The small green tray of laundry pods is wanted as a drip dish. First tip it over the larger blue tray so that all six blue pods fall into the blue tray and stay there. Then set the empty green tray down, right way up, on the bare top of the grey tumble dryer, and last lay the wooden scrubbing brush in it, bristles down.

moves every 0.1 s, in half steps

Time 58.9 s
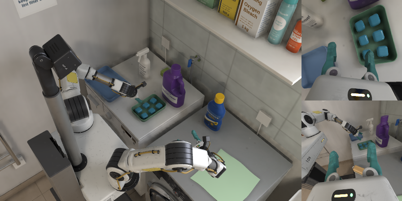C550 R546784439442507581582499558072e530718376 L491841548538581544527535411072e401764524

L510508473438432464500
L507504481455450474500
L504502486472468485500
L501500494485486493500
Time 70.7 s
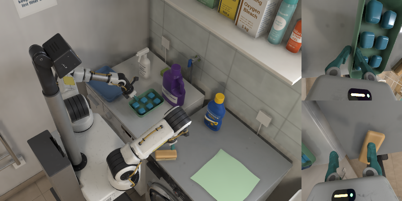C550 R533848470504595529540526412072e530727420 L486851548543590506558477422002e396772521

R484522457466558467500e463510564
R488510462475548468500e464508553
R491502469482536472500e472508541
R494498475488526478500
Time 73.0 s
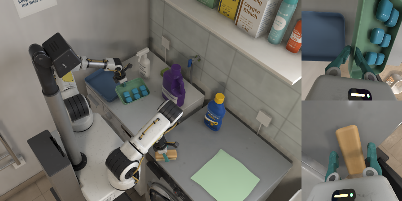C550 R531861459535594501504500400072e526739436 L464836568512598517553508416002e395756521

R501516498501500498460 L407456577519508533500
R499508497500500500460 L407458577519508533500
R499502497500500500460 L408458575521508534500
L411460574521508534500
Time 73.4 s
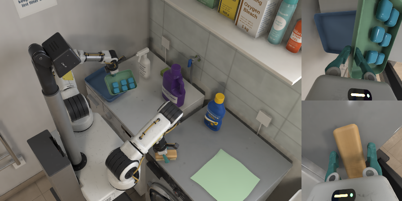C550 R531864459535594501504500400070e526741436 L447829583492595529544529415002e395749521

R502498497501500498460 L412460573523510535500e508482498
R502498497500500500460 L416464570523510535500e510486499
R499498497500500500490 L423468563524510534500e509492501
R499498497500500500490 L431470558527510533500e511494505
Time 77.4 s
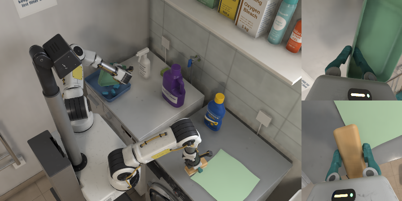C550 R569851437531594517549500413051e537729406 L449809578453537580480584449002e413740523

L564516420471492468500
L567518415471492468500e503518507
L572520411471492468500e508526510
L574520407471494468500e513530510
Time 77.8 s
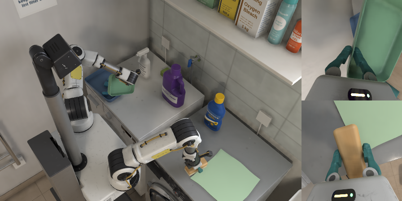C550 R569851437531594517549500413051e537729406 L461813563460560569499575434002e413742524

L578522405472494466500e517534511
L579524403473494467500
L581526400473494467500
L583530401472494469500
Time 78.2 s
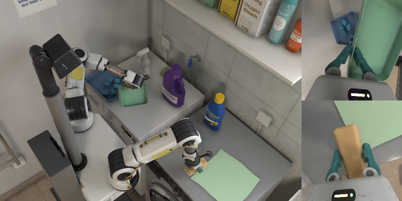C550 R569851437531594517549500413051e537729406 L476817545472578556517561423002e418749526

L583532401473494467500e537550509
L584534404475496468500e541554507
L584536404475496468500e546556503
Re501502503 L584538404475496468500e545554500
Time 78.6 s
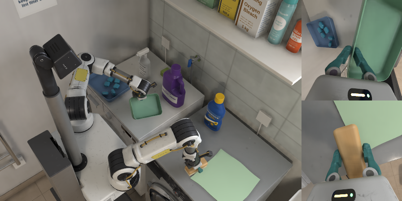C550 R569851437531594517549500413051e537729406 L493824528488590542530543415002e425758528

L584538406476496466500e542556498
L583540408476496466500
L585546409477496465500
L584548411477494465500
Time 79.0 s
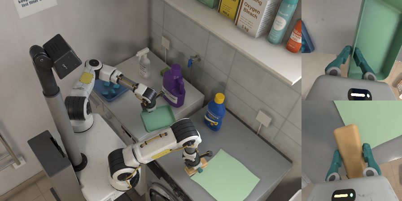C550 R569851437531594517549500413051e537729406 L509832511506596528540523411002e434768527

L582550414477494465500
L582552414477496462500e535568477
L580554418477496462500e528572475
L575560422478496463500
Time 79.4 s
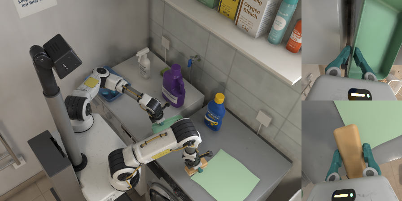C550 R569851437531594517549500413051e537729406 L525842495527595515546501411002e441779523

L566570433482496468500
L555578442485498474500
L537578459
L519572477497500493500
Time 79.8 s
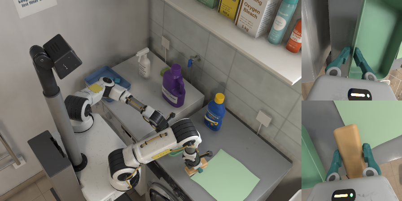C550 R569851436531594517549500413051e537729406 L536856485542591507547485413002e447790517

L506558490501500498500
L500544496
L497528498
L497516498501500498500
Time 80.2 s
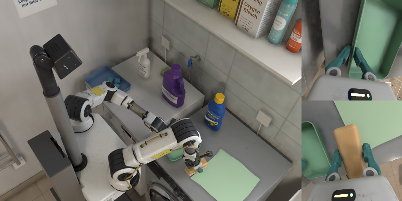C550 R569851436531594518549500413051e537729406 L537866483542590507546485413002e449794514

hold
hold
hold
L498500499500500500516
hold
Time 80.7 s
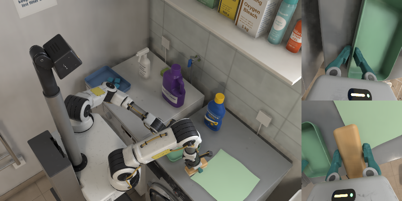C550 R569851436531594518549500413051e537729406 L537867483542590508546485413002e449794513

hold
hold
hold
hold
L496500502
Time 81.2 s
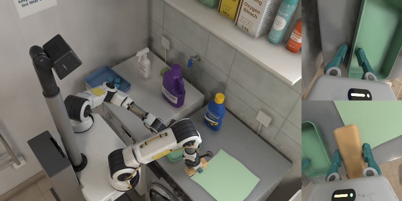C550 R569851436531594518549500413051e537729406 L537866483543590507546485413021e449794513

L496492502
R496498502 L496480502
R492498514 L497458501e497488508
R484498530 L495442504e492482514
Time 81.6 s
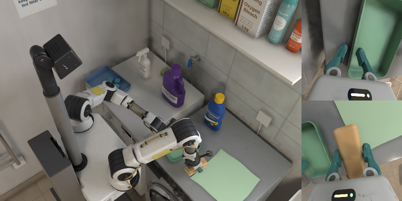C550 R569851437531594518549500413051e537729407 L537863483542590508546485413022e448793514

R470498559 L484432511e482476522
R459500585 L469434523e469470528
R452500604498498499500 L450440539e447468533
R448500609 L432448552e427468534
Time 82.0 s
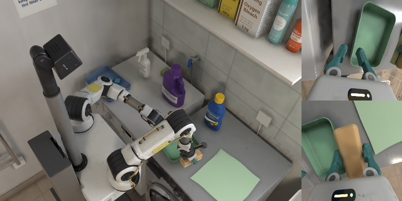C550 R563852452531594517549500413051e532729420 L532851487543590508547485413022e442788519

R449500608e429512602 L424454558e414468531
R452500600 L418456560e409464526
R461498577 L417456561501500503500e403460520
R474498552 L417458561
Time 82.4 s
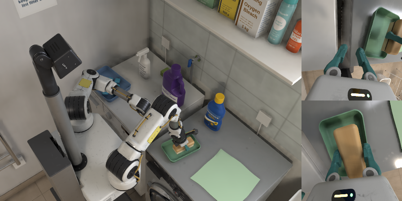C550 R554852471531594517549500413051e518732438 L517842498543590508547485413022e424781525

R486498527 L424460558
L431464551
L448472538
L465480525
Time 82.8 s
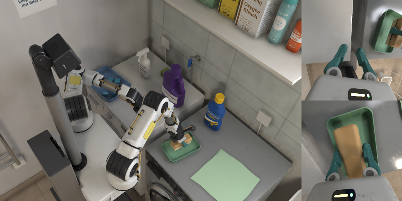C550 R552852475531594517550500413051e511733443 L504835509542590508547486413022e408774525

L483490513
hold
hold
L499498497
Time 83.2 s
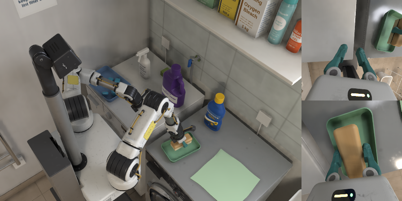C550 R552852475531594517550500413051e511733443 L502834511542591508547486413022e405772524

hold
hold
hold
L500498496
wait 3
R499506497
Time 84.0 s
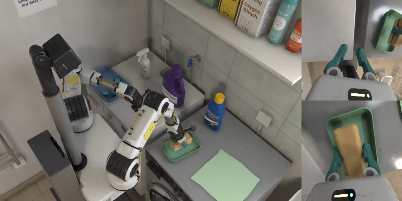C550 R552852475531594517550500413051e512733443 L502834510542591508547486413022e405772524

R499516497
R499530497
R499538497
R499538497502500501500
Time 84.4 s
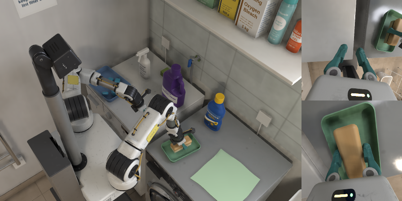C550 R552859474531594517549499413051e516737442 L502834510542591508547486413022e405772524

R499530497
R497520498
R497512498
hold
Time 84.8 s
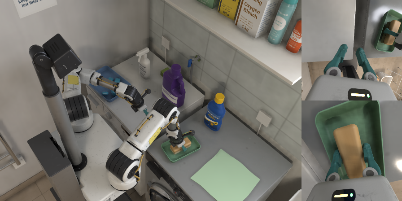C550 R552863475531594517550500413051e520741441 L502834510542591508547486413022e405772524

hold
hold
R499500497500500500521
hold
hold
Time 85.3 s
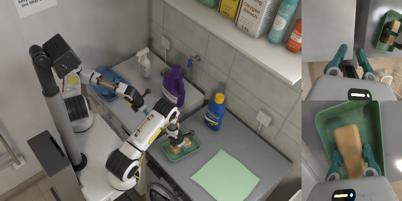C550 R552863475531594517549500413055e520741441 L502834510542591508547486413022e405772524

hold
hold
hold
R498490496
R494476494
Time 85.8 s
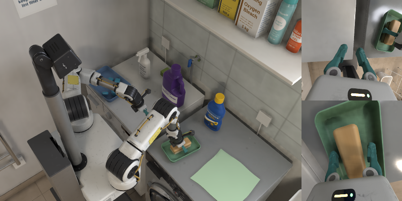C550 R552863475531594517550500413072e520741441 L502834510542591508547486413022e405772524

R489454491
R484428488
R481408486
R479404485e390426521
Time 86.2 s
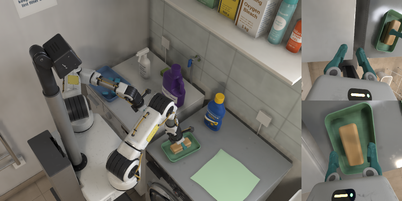C550 R550853473531594518550500413072e515730439 L502834510542591508547486413022e405772524

R479404485
R477400488
R480408487
R484430488
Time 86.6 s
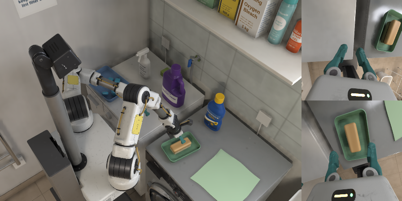C550 R545832471530594518550501413072e490718442 L502834510542591508547486413022e405772524

R492456490
hold
R500492496 L501498498
R499498497
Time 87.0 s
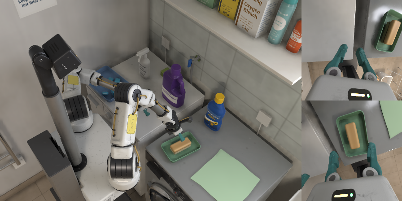C550 R545826470530594518550500413072e485716441 L502834510542591508547486413022e406772524

hold
hold
hold
hold
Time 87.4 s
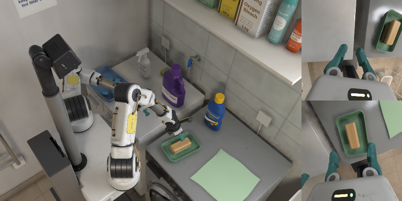C550 R544826470531594517550500413072e484716441 L502834510542591508547486413022e405772524

hold
hold
hold
hold
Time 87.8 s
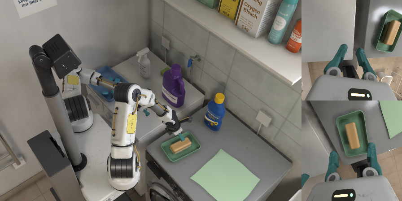C550 R544826470531594517550500413072e484716441 L502834510542591508547486413022e405772524

done
